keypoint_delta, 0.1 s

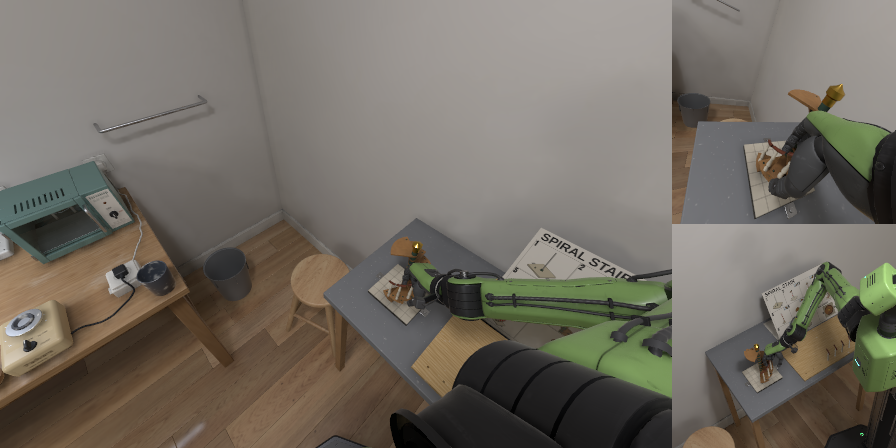R 191 640 371, -17 98 6, -6 -8 100, 27, tips 15 18 125, 16 76 126, 6 44 74, -10 40 66. Base. Head -29 46. Camera 766, 0 72 70, 100 0 0

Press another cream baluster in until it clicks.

R502506500498500505498501496t500500500i500500500m500500501r500500500 B500500500
